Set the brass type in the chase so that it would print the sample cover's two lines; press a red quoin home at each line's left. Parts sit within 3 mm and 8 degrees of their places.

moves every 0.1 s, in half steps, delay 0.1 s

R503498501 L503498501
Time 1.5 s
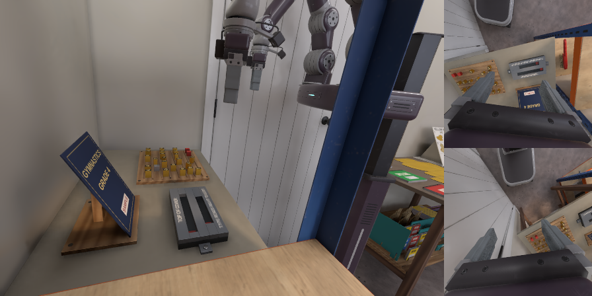C517 R530502468499600500493500400094e575394485 L505509371500600500494500400094e552403387

R505498504500504500500 L511500502
R506500506500512500500 L523502502
R511500512500526500500 L548506506
R515498519500542500500 L577512513
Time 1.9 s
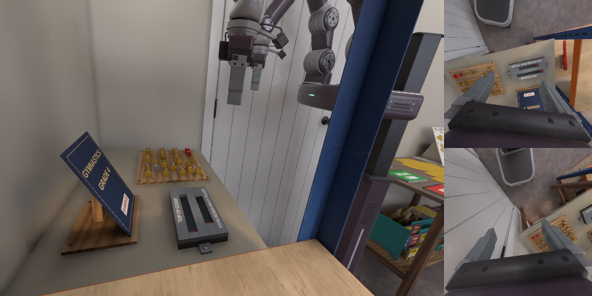C517 R531502468499600500487500401094e575394485 L508510371500600500494500400094e553403387

R520498523500556500500 L599516529
R522498526500564500500 L612516545
R522498529500570500500 L610516556500500500500
R522498529500570500500 L605518562
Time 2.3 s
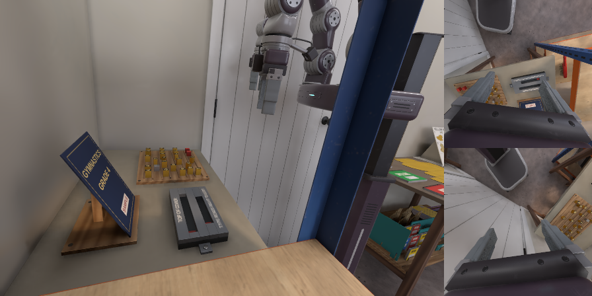C517 R535502473500600500445499416094e578393487 L530514378500600500494500400094e562397389

R521514527500570500500 L585514565
R521538527502570499500 L559508566e528494534
R520572525502566499500e454524493 L533504562e524500535
R517606522500558500500 L514502560
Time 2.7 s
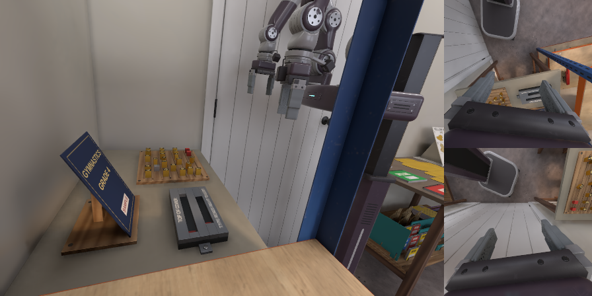C517 R539508479500600500410500456094e578393489 L546517392500600499494499400094e570395396

R514602517500544500500 L504500548
R511576512501528502500 L500500532
R506540506501514502500 L500498517
R506514501
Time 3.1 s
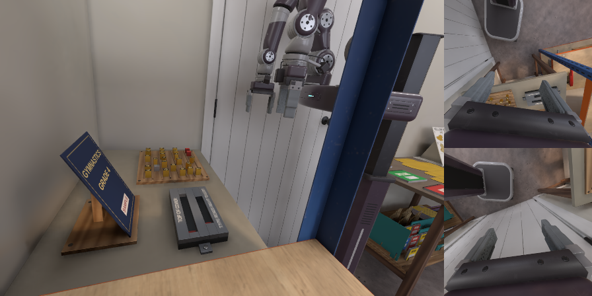C517 R542528482501600500401501485094e562403487 L547517400500600499494499400094e572395401

hold
hold
hold
hold
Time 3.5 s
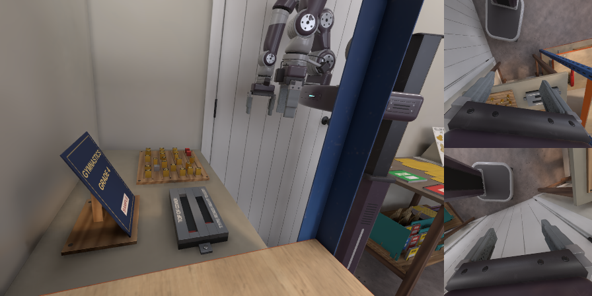C517 R542529482500600500401500485094e561405486 L547517401500600500494500400094e571395402

L501498502
L502498503
hold
hold
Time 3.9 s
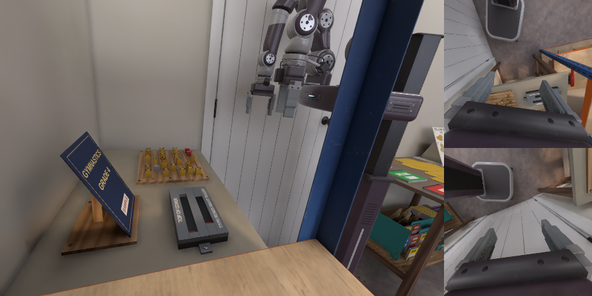C517 R542529482500600500401500485094e561404486 L547517401500600500494500400094e572395402

hold
B500500501
B503502507
B507505518
B512508530
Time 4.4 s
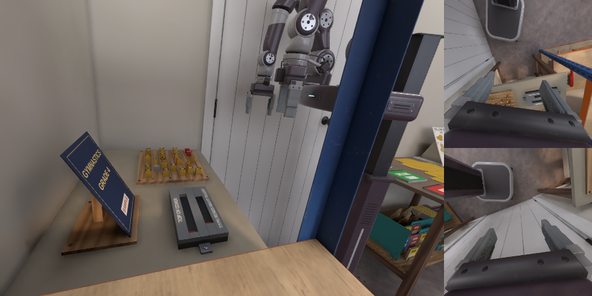C517 R541528481500600500401500484094e560404486 L548517400500600500496500400094e571395401

L497500495500500500500 B516511541
B520514551
R498500497 B524516560
B526518567
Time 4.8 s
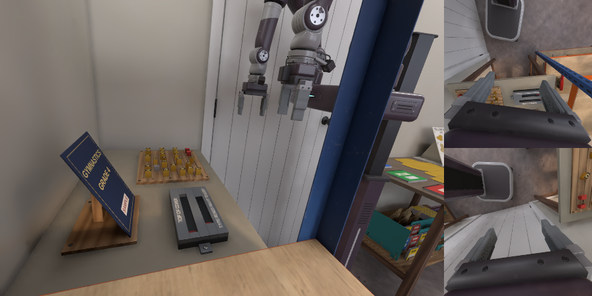C517 R529529465500600500404500470094e549404474 L547517386500600500509500400094e571395392

B527520572
B529521576
B529521577
B529521575
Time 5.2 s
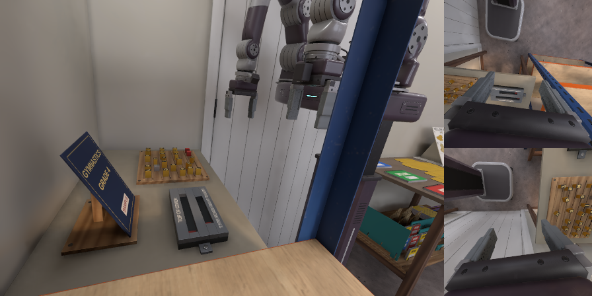C517 R515529437500600500413500450094e533405451 L550517363500600500531500405094e572395375

B528520572
B526518567
B523516561
B520514552
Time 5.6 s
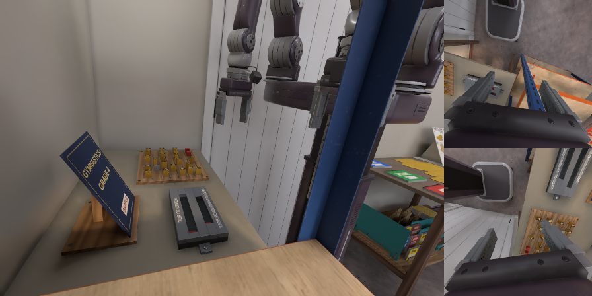C517 R508529406500600500426500433094e522405424 L558517342500600500551500414094e577394358

B517512542
B512508532
B507505520
B503502508
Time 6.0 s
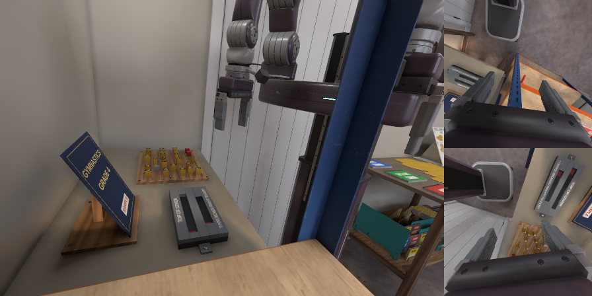C517 R507529389500600501435501424094e519404406 L564517331500600500561500421094e582394349

hold
hold
hold
hold
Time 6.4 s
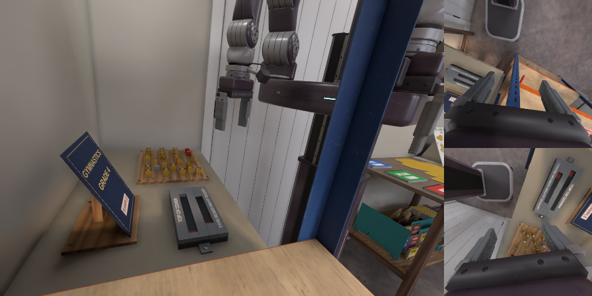C517 R507529389500600500435500424094e519404404 L565517332500600500561500421094e583394348

hold
hold
hold
hold
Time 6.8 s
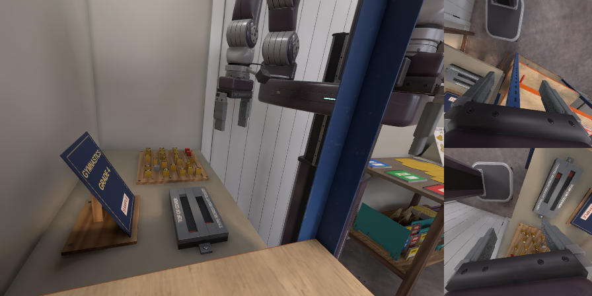C517 R507529389500600500435500424094e519405404 L565517331500600500561500421094e583395348

R490498510
R473498518
R452498532
R429500548500502500500
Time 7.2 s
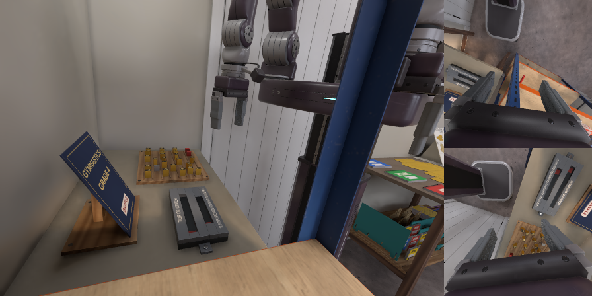C517 R503529392500600500435500424094e517405406 L565517331500600500561500421094e583395348

R409500559
R399500566
R406500564501502502500
R419498555
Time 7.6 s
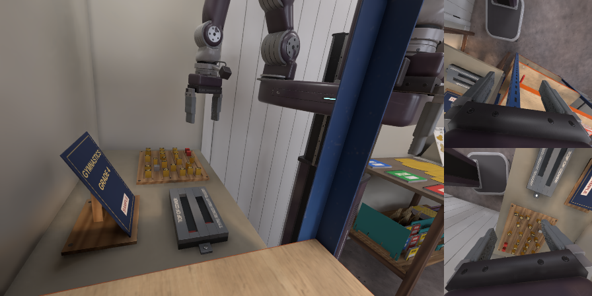C517 R483529404501600499434500425094e505406415 L564517331500600500561500421094e583395348

R442498539
R466500525
R486498512
R498498504501502502500
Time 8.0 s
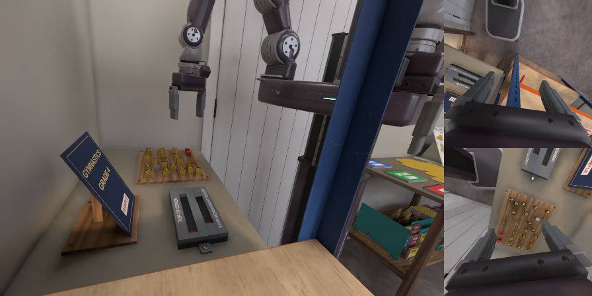C517 R472529412501600500434500425094e498408422 L564517331500600500561500421094e583395348

hold
hold
hold
hold
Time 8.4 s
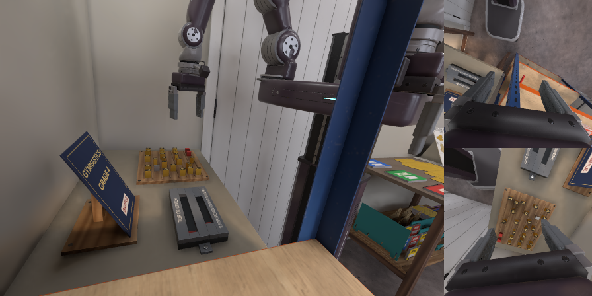C517 R472529412500600500433500426094e498408422 L564517331500600500561500421094e583395348

R504496502
hold
hold
hold
R498498497500504500460
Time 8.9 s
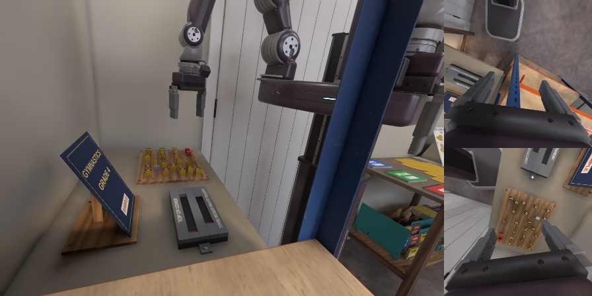C517 R472528412500600500433500426094e498408422 L565517331500600500561500421094e583395348

R493498490500510500460
R487500480500518500460
R479504473500526500474
R472520466498532501500
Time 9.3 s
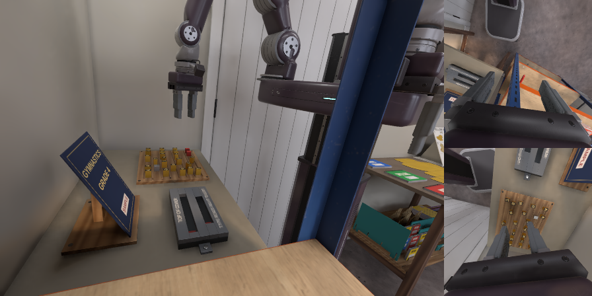C517 R469529409500600500426500433028e497409421 L565517331500600500561500421094e583395348

R470544462498536501500
R470580462501536502500
R473610463501534502500
R479620473498526501500
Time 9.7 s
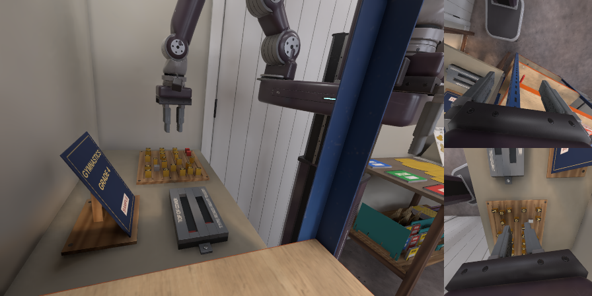C517 R462542401501600501411501455028e490419414 L565517331500600500561500421094e583394348

R486610483497518502500
R494580492498510504500
R502548499
R503520501
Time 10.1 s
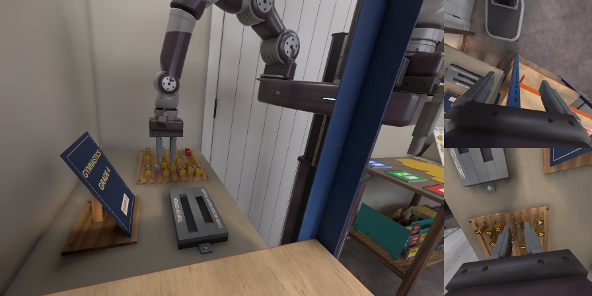C517 R459563397501600500406501466028e481440408 L564517331500600500561500421094e583394348

hold
hold
R503498501500500500500
R501500502
R501510502
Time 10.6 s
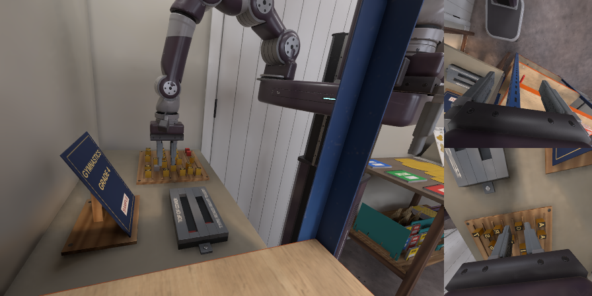C517 R459565397500600500406500466028e481442408 L564517331500600500561500421094e583394348

R501520502500502500500
R503526501
R501526502
R503520501
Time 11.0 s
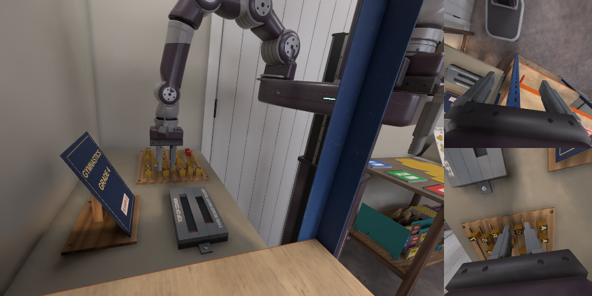C517 R459570397500600500406500467028e480446407 L565517331500600500561500421094e583394348

R500512500
R501506502
R501502502
R503500501
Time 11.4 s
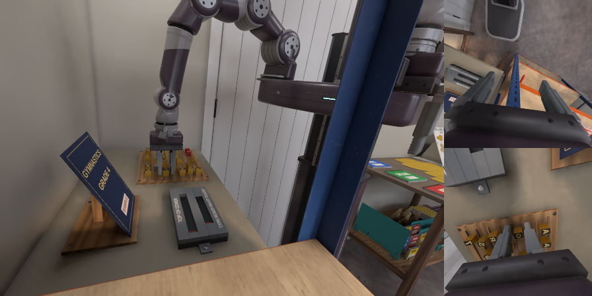C517 R459573397500600500406500467028e479449407 L565517331500600500561500421094e583394348

hold
R503498501500500500482
hold
hold
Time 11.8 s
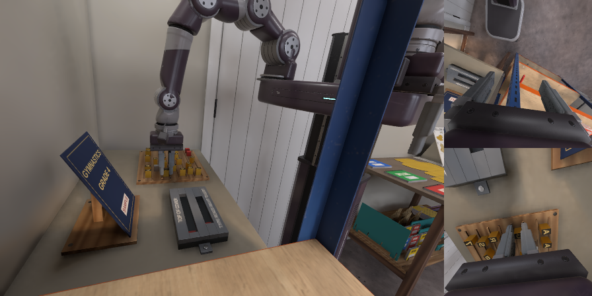C517 R459573397500600500406500467017e479449407 L564517331500600500561500421094e583394348

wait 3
R501484502
R501470502
R502460499
R505454497
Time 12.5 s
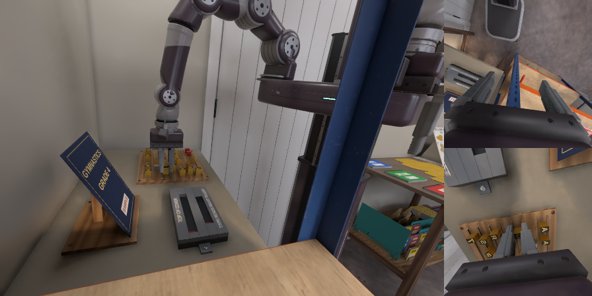C517 R459570397500600500406500467017e479446407 L564517331500600500561500421094e583394348

R512464485502500499500
R521478471502500496500
R534490450501500494500
R544496434503500493500
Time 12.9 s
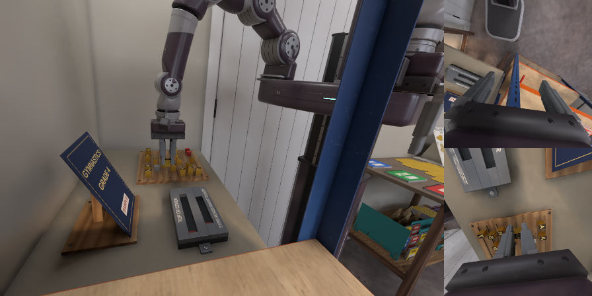C517 R462562394501600501406501467017e483440405 L565517331500600500561500421094e583394348

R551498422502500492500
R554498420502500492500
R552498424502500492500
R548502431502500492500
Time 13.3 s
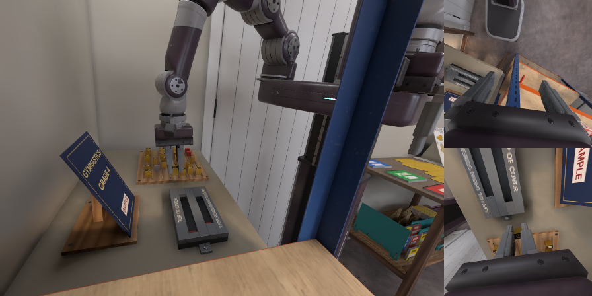C517 R473562375507600503406508467017e492442391 L565517331500600500561500421094e583394348

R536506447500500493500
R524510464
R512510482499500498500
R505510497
